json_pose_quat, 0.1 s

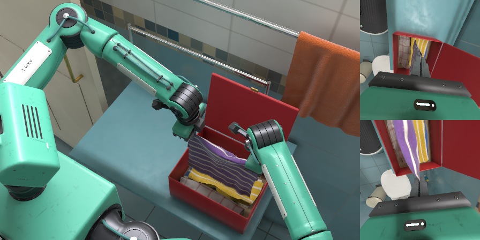R 500 -364 295, 17 0 -98, 98 3 17, 3. L 493 -141 294, 17 1 -99, 99 3 17, 3. Base. Camera -87 -480 1328, 48 31 -82, 53 -85 -1
{"right": {"position": [0.500, -0.364, 0.295], "rotation": [0.060, 0.693, 0.716, 0.062], "gripper": 0.003}, "left": {"position": [0.493, -0.141, 0.294], "rotation": [0.059, 0.693, 0.716, 0.060], "gripper": 0.003}, "base": [0.000, 0.000, 0.000]}

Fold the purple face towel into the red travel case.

{"right": {"position": [0.499, -0.363, 0.284], "gripper": 0.005}, "left": {"position": [0.492, -0.139, 0.282], "rotation": [0.062, 0.692, 0.716, 0.061], "gripper": 0.000}}
